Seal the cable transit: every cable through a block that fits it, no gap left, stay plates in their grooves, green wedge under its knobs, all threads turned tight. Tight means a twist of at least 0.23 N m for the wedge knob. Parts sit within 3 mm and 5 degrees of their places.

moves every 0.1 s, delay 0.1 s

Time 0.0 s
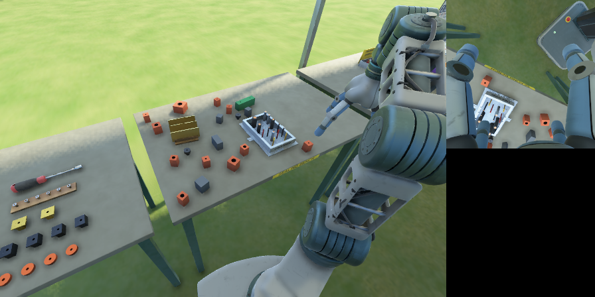C546 R593594365500600500402500481160t500407658i593500658m500593658r407500658e565549301

hold
Ri503500499r497500499
Ri511500495r489500495
Ri518500490r482500490
Ri523500486r477500486
Ri515500490r485500490
Ri513500490r487500490
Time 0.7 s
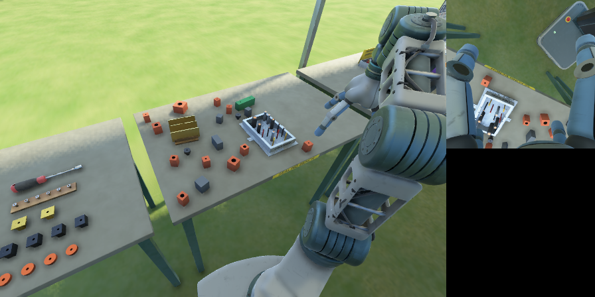C546 R593594365500600500402500481160t500407658i615500646m500593658r385500646e565549301

Ri509500492r491500492
hold
hold
B500500497
B500500491
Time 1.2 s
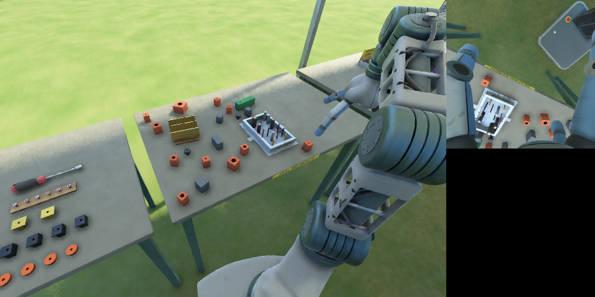C546 R593594365500600500402500481160t500407658i624500638m500593658r376500638e565549301

B500500481
B500500471
B500500462
R501500499 B500500454
B500500446
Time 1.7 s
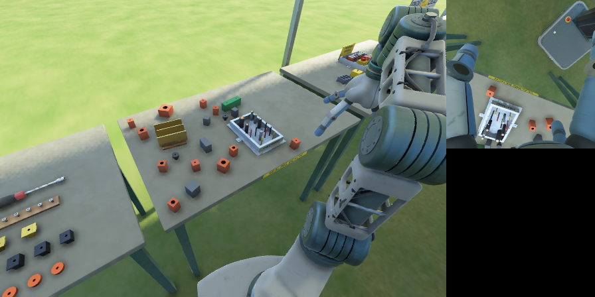C546 R593594365500600500402500481160t500407658i624500638m500593658r376500638e565549302

B500500440
B500500434
B500500429
R501500500 B500500425
B500500422
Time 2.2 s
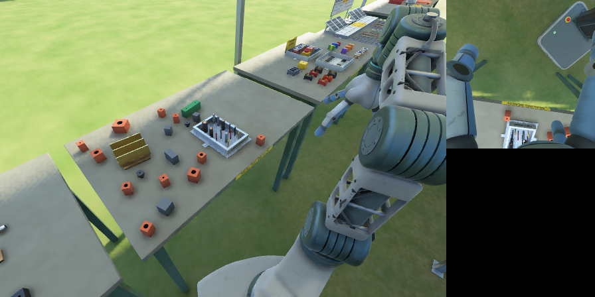C546 R593594365500600500402500481160t500407658i624500638m500593658r376500638e566549301

B500500420
B500500419
B500500419
B500500420
B500500422
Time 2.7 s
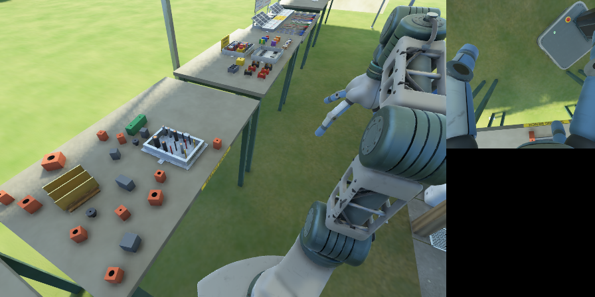C546 R593594365500600500402500481160t500407658i624500638m500593658r376500638e566549301

B500500426
B500500431
B500500437
B500500443
B500500451
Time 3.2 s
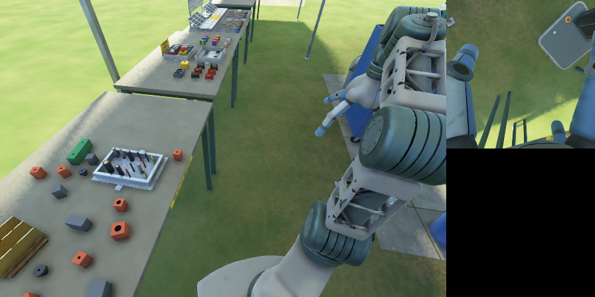C546 R593594365500600500402500481160t500407658i624500638m500593658r376500638e565549302

R499500500 B500500459
B500500467
B500500475
B500500485
R499500501 B501500494
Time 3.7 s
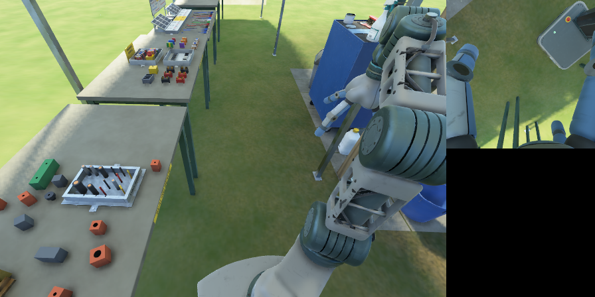C546 R593594365500600500402500481160t500407658i624500638m500593658r376500638e565549301

B509500500
B524500501
B540500501
R499501503 B549500501
B549500501
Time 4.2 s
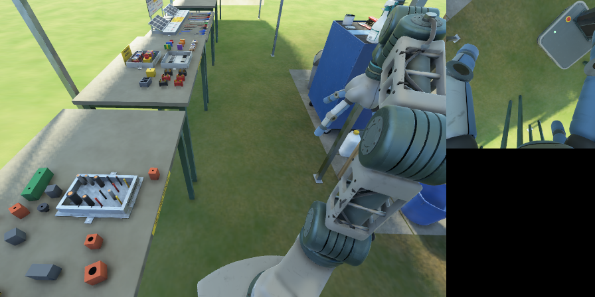C546 R593594365500600500402500481160t500407658i624500638m500593658r376500638e565549301

B542500500
B529500500
B513500500
B503500504
B501500510
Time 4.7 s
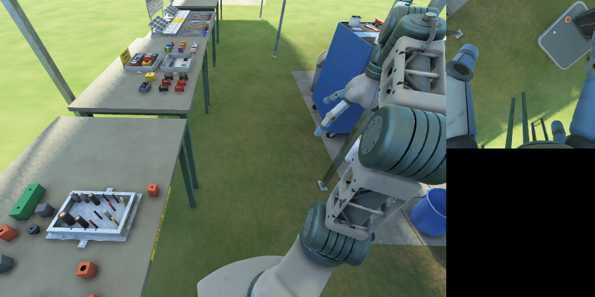C546 R593593365500600500402500481160t500407658i624500638m500593658r376500638e565549301

B504500519
B507500528
R499500500 B509500535
R499500500 B511500541
B513501547
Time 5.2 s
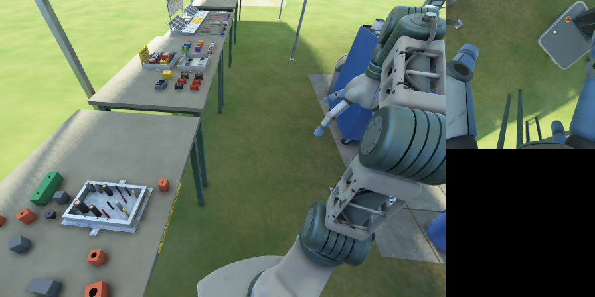C546 R592594365500600500402500481160t500407658i624500638m500593658r376500638e565549301

R499500501 B514501554
B516501559
B517501564
B519501569
B520501573
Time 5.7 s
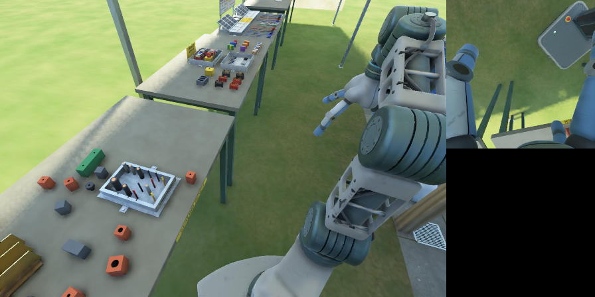C546 R592594365500600500402500481160t500407658i624500638m500593658r376500638e565549301

B520502577
B521502580
R499500500 B522502581
R499500501 B522502581
B522502583
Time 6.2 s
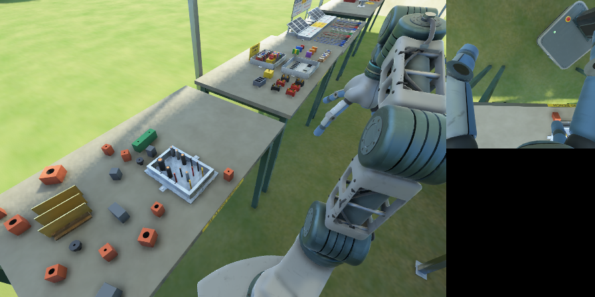C546 R592594365500600500402500481160t500407658i624500638m500593658r376500638e565549301

B522502582
B522502581
B522502580
B521502578
B520502574
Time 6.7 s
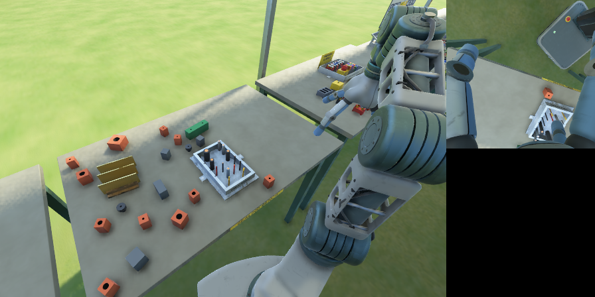C546 R592594365500600500402500481160t500407658i624500638m500593658r376500638e565549301

B519502570
B518502566
B516502561
B515501555
R501500499 B513501549
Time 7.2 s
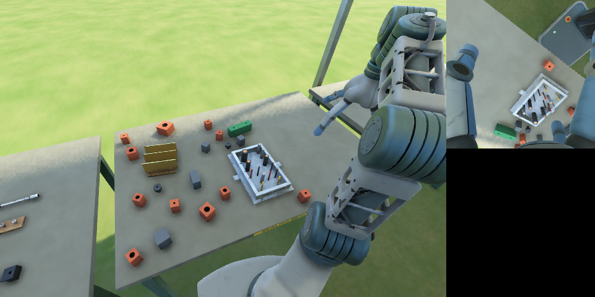C546 R592594365500600500402500481160t500407658i624500638m500593658r376500638e565549301

B512501544
B510501539
B508501531
B506501523
R501499499 B504501516
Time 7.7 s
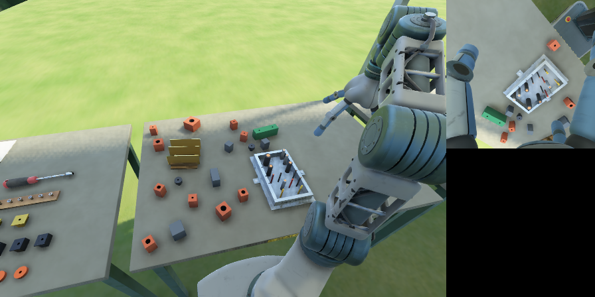C546 R592594365500600500402500481160t500407658i624500638m500593658r376500638e565549301

R501499499 B502501508
hold
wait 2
B500500500
hold
Re509500496
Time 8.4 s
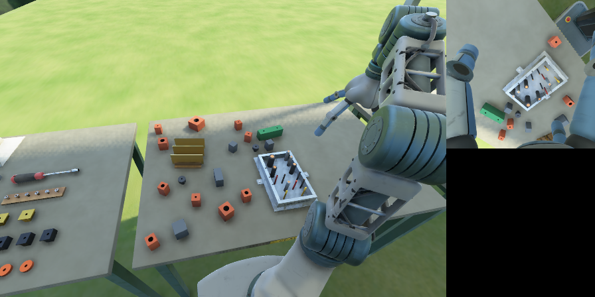C546 R593593365500600500402500481160t500407658i624500638m500593658r376500638e565549301

Re515501494
Re516501495
Re514502496
Re512502497
Re511502497
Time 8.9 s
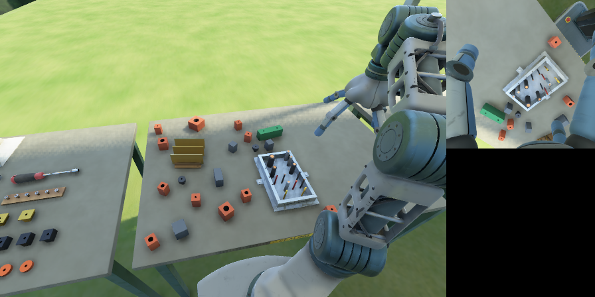C546 R593593365500600500402500481160t500407658i624500638m500593658r376500638e573549299

Rt500501500m500499500e511502498
R498496499t500512500m500488500
R496490499
R485486497500499500500t500511499m500489499
R470486492t500510499m500490499
